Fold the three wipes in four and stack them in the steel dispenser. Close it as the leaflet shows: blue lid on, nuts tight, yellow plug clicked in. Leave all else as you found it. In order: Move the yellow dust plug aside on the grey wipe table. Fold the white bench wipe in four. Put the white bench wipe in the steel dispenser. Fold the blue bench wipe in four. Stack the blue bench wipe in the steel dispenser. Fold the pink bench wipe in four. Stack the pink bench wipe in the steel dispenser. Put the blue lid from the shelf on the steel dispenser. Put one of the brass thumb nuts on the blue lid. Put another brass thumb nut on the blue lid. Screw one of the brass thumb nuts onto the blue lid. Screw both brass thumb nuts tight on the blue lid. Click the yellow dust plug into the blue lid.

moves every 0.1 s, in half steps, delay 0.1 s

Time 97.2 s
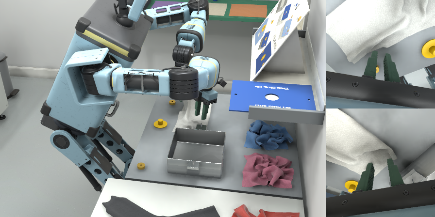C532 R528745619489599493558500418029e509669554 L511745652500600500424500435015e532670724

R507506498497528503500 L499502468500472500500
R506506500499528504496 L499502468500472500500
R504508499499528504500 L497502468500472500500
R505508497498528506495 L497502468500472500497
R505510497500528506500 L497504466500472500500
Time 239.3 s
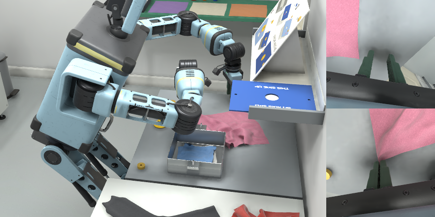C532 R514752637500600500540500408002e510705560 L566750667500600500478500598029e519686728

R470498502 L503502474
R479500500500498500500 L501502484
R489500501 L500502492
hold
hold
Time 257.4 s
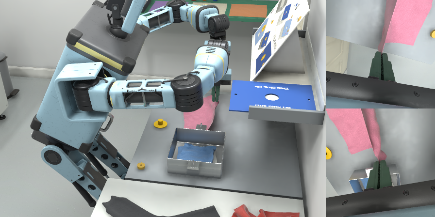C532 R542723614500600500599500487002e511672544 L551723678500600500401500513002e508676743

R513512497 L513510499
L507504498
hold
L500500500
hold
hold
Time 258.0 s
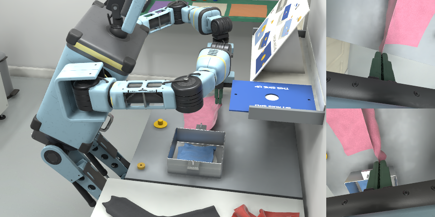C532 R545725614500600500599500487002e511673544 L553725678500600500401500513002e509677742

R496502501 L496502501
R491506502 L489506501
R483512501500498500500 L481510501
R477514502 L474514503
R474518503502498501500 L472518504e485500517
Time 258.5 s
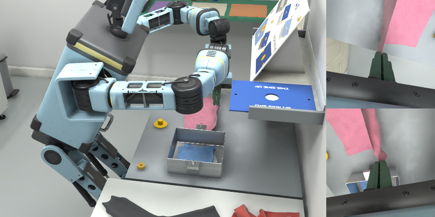C532 R541727614500600500599500488002e511674543 L549727679500600500401500513002e507678744

R472520503e498502491 L470520502499498502500
R472520503e498506491 L470520502
R474520503e501508498 L470520504
R474524503499498502500 L472522504
R474522503 L472522503500498500500
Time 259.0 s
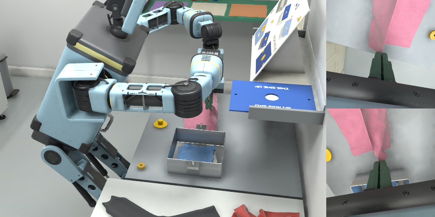C532 R534733615500600500599500489002e511676541 L541733680500600500401500512002e504679748

R472524503 L472524503
R474524503 L472524503
R474524503500498500500 L472524503
R474522503 L472524503500498500500
R474522503500498500500 L472522503
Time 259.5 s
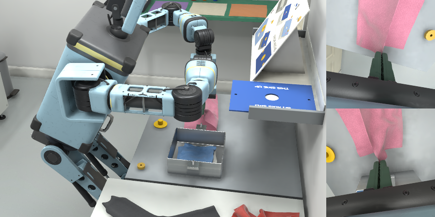C532 R527739616500600500599500490002e511679540 L534739680500600500401500511002e501682750

R474524503 L472522503
R474526503 L472524503
R476526504500498500500 L472526503500498500500
R476524504 L474526503
R477526502 L477526502
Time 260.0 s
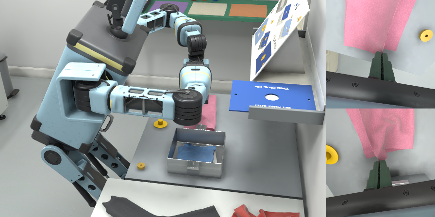C532 R520746617500600500600500491002e511683540 L526746681500600500400500509002e497685753

R479528502 L477528502
R479530502 L477530502500498500500
R485530502 L485528502
R494528500 L491528502
R500522500 L498522499
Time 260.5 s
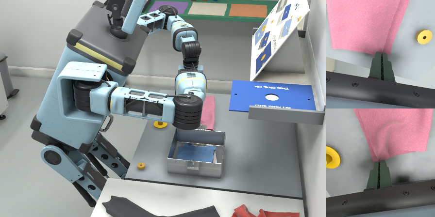C532 R515754617500600500600500491002e511688540 L521754682500600500400500509002e496688754

R502514501 L502516501e503500497
R500508500
R500502500
hold
hold
R498500499
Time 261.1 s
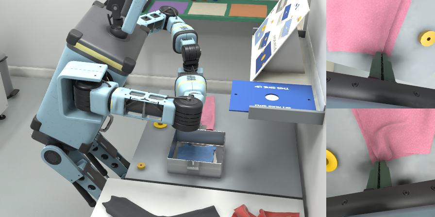C532 R515756617500600500600500491002e510689541 L522756682500600500400500509002e496688754

R494500500 L501502498
R489500501 L501504498
R487500501 L500508500
R489502501500498500500 L500510500
R494506500 L502510501
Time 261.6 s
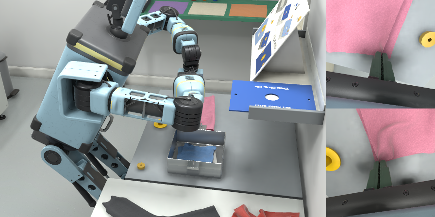C532 R513756617500600500600500491002e510689541 L522757682500600500400500509002e496689754

R498508501 L502508499
R500506500 L502506499
R500504500
hold
hold
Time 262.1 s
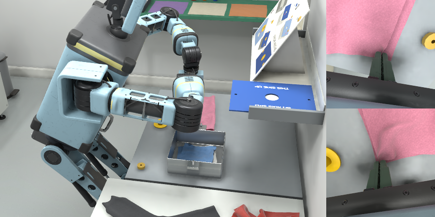C532 R513758617500600500600500492002e510690541 L522759681500600500400500509002e497689753

hold
R496498501501500498512 L494500500502500501512
R489498501501500498523 L489500501502500501523
R487500501 L487500501
R487502501500500500513 L487500503500500500513
R487500501 L487500503
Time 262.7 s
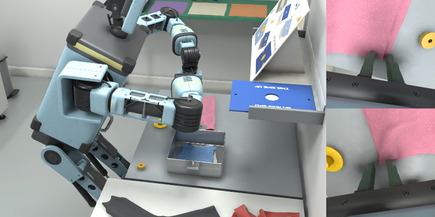C532 R511757618501600500600499492031e510690541 L520759682500600501400500509031e496689754

R487500501 L487500501
L492500500
R498500501
hold
hold
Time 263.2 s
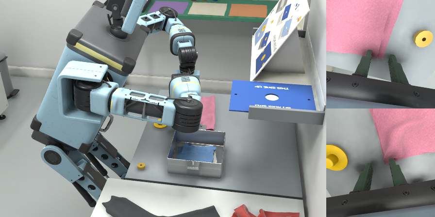C532 R508757618501600500600499492035e510691541 L518759682500600501400500509036e495690754

hold
R500490500499504502500 L500492500498498499500
R502480501498510501500 L500480500498494499500
R506474500498516499500 L499472498498488499500
R508472500499522502500 L499472498500484500500
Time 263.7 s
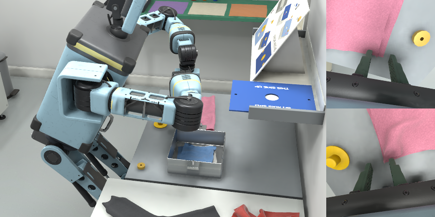C532 R509754618500600499599500485035e511689541 L518755682500600499400500504036e494688755

R515478500499526502500e502482501 L499478496500480500500
R518486501498528501500 L498484493498478499500
R524490503498530501500 L498488491498478499500
R530492504498530501500 L499490489498476499500
R536494504498530499500 L497492487498474499500
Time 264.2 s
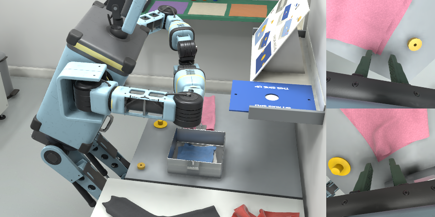C532 R515750618498600498591501459035e511686543 L517751680501600498401501483036e495687755

R538494506498532499500 L496492486498474499500e507496496
R538494506499532502500 L496494484498474499500e510494494
R540494507499532502500 L499494483498472499500e513496491
R542496508498532499500 L499494481498472499500
R541496510498532499500 L497496481498472499500
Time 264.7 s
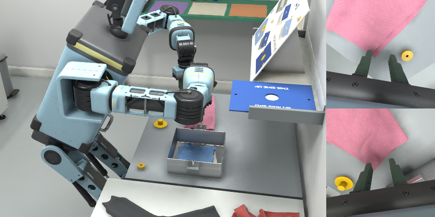C532 R525748620497600498576501436035e512686545 L517749676502600497408501460036e497687753

R538496511498532501500 L495496480496470499500
R536498512498532501500 L497496481496470499500
R533498516498530499500 L498498479498470499500
R529498514498530501500 L498498479498470499500
R523500515499530502500 L498498479498470499500
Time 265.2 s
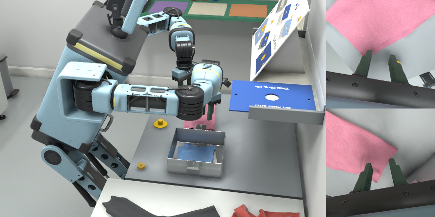C532 R535747624495600497554500416035e513686551 L516748670504600495423500436036e501688750

R516500517499530502500 L498500479498470499500
R511500520498528501500 L498500477499470498500
R510502524498526501500 L500500477499470498500
R507504527499526502500 L505502476499470498500e523498477
R506504531499526502500 L507502475499470498500
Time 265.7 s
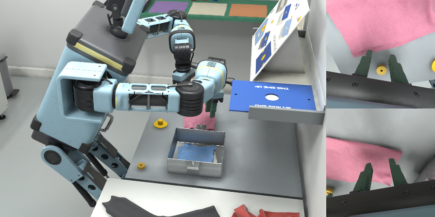C532 R539748629492600497529499404035e513686559 L515748664507600495445500417036e507690744

R507504533499526502500 L508504471499468498500
R508506538499524502500 L511504470499468498500
R508508540501524502500 L511506468499470498500
R507508541501524502500 L513508468499470498500
R505508541499522502500 L513508468499472498500
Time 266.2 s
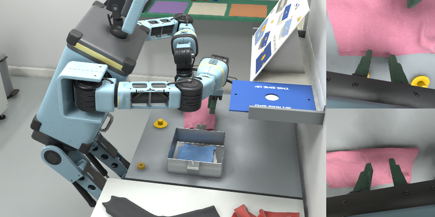C532 R541749640488599499503500400035e513689571 L518750655511599497474500403036e515692734

R506508539500520500500 L513506470499474498500
R504508528500516500500 L508504477499480498500
R503506518500512500500 L506504485501488498500
R500502508 L502502492500494500500
R501500502
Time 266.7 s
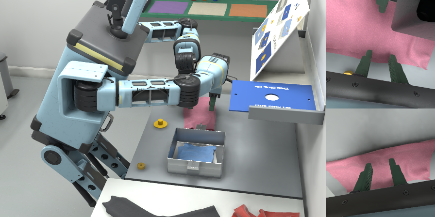C532 R541751647488599501490499401035e512690578 L520751649512599499490500401036e518694728

L500500500
hold
hold
R498504499 L500504500
R498508501 L500508500
R498514501500498500500 L502516501
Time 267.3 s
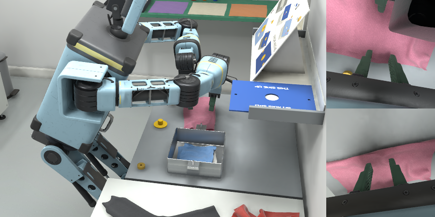C532 R541752647488599501490500400035e511690579 L520751649512599498490499400036e518694728

R498520501 L502520501500498500500
R495522503500498500500 L500524500
R495522503502498501500 L500524500
R498516501 L502518501
R498510499 L502510501
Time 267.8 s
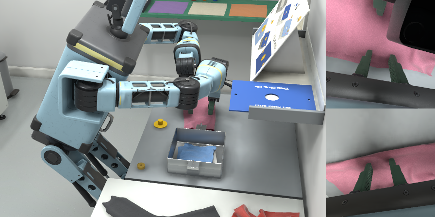C532 R540757648488599501492500400035e511693579 L521757649512599499491500400036e518698728

L500504500500498500500
R499502502
hold
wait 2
R500502500 L500502500
R500504500 L500506500
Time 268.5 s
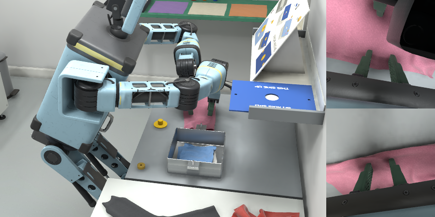C532 R540758648488599501492500400035e511694579 L521758649512599499492500400036e518698727

R500506500 L500506500
R500506500 L500506500
R500506500 L500506500
R500506500 L500506500
R500506500 L500506500
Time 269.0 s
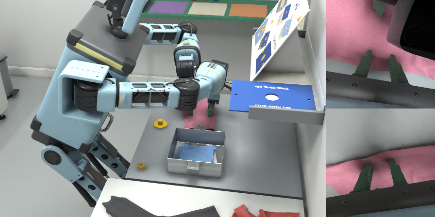C532 R540759648488599501492500400035e511694579 L521759649512599499492500400036e518699727

R500506500 L500506500e501496496
R500500500 L500500500
hold
hold
hold
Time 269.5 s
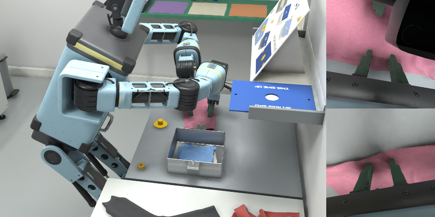C532 R540760648488599501492500400035e511694580 L521760649512599499492500400036e518698727

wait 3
R500504500 L500502500
R500506500 L500504500
R498508499 L502504501
R500508500500498500490 L502506501500500500490
R500506500499498502490 L502506501500500500490
R500506500499500502490 L500506500500500500490
hold
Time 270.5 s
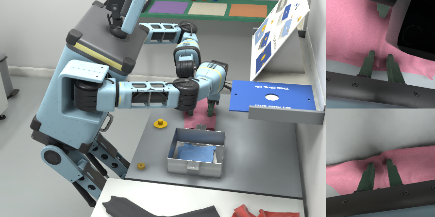C532 R540760648488599501493500400022e511694580 L521760649512599499492500400023e518698727

hold
L500504500
R501506498500500500490 L500504500500500500490
L500506500
R501506498500500500497 L500506500500500500497
hold
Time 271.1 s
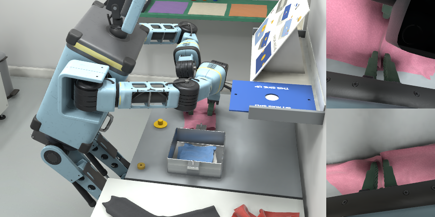C532 R540760648488599501492500400010e511695580 L521760649513599499492500400011e518698727

R500506500500500500495 L500506500500500500495
R500506500500500500495 L500504500499500502495
L500506500501500502495
hold
L500506500500500500500
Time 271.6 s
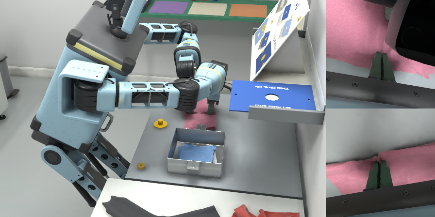C532 R540760648488599502492501400003e511695579 L521760649512599499492500400002e518698727

hold
hold
hold
hold
hold
hold
hold
hold
hold
hold
hold
hold
hold
hold
hold
hold
hold
hold
hold
hold
hold
hold
hold
R500508500
hold
R500506500
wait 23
L499504502500500500510
hold
hold
L500504500
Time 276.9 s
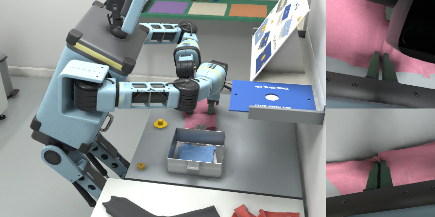C532 R540760648488599502492501400003e511695579 L521760649512599499492500400012e518698727

L500504500500500500512
hold
hold
hold
L499504502500500500513
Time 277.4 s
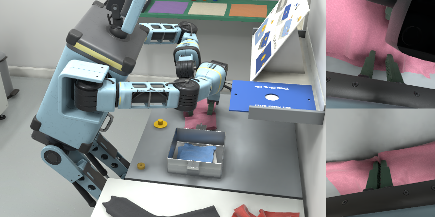C532 R540760648488599502492501400003e511695579 L521760649513599499492500400023e518698727

hold
hold
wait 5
L500498500
L500494500501500502500
L498490501
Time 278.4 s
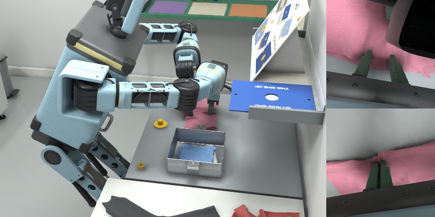C532 R540760648488599502492501400003e511695579 L521759649513599499492500400036e518698727

L496490501
L489492501
L483496501
L481500501
L483504501
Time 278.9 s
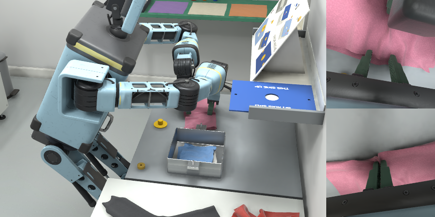C532 R540760648488599501492501400003e511695579 L518757649512599499492500400036e518698727

L489506501
L494506500
hold
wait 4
L501502502
L501506502
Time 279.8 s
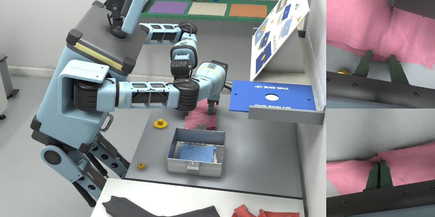C532 R540760648488599501492501400003e511695579 L516758649512599499492500400036e518699727

L500508500
L500506500
L500506500
L500506500
L500506500
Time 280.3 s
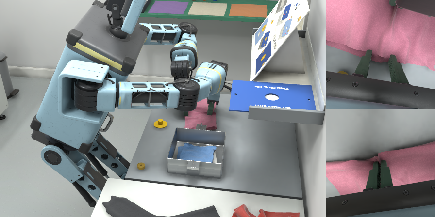C532 R540760648488599501492501400003e511695579 L516760650512599499492500400036e517700727

R500500500 L500500500
hold
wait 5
L500504500
L502506501
L502508501
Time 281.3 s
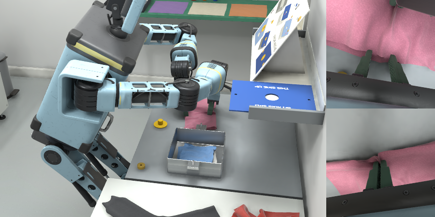C532 R540759648488599501492501400003e511694579 L516760650512599499492500400036e517700727

L500508500502500501490
L500506500502500501490
L502506501500500500495
hold
L501506502502500501490
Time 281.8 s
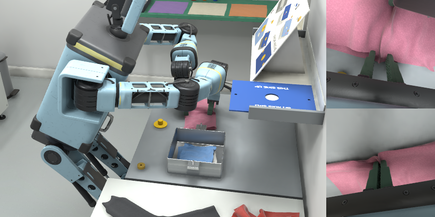C532 R540760648488599501492501400003e511694579 L516760649512599499492500400024e517700727

L499506502502500501490
L499506502500500500497
hold
L499508502500500500494
L499508502502500501494
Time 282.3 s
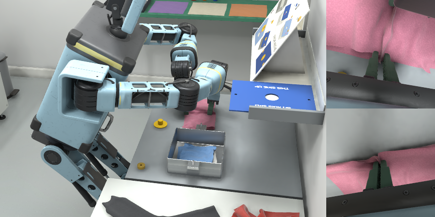C532 R540760648488599501492501400003e511694579 L516760650512599499492500400006e517700727

L499506502
hold
hold
hold
hold
L499508502
hold
L499506502
hold
hold
hold
hold
hold
L499508502
hold
L499506502
hold
hold
hold
hold
hold
L499508502
hold
L499506502
hold
hold
hold
hold
hold
L499508502
hold
L499506502
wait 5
L499508502
hold
L499506502
hold
hold
hold
hold
L499508502
hold
L499506502
hold
hold
hold
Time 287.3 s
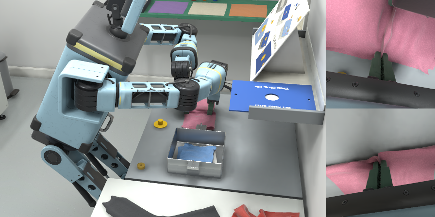C532 R540760648488599501492501400003e511694579 L516760649512599500491501400003e518700727

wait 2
R500494500 L499498502
R500484500500502500500 L499488502
R501470498 L500472500498502499500
R499458496500504500500 L500460500
R496452493 L500452500500504500500
R494450492500506500500 L499448498500506500500
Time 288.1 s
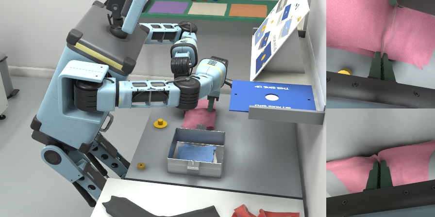C532 R540752647488599502490500400003e512690577 L516753650512599499490500400003e518696727

R494448490500508500500 L497446497500506500500
R495448488498510501500 L495448496500508500500
R492448483499512502500 L495448495500512500500e507464496
R490450483500514500500 L493450494500516500500
R490452478500516500500 L492452492500518500500
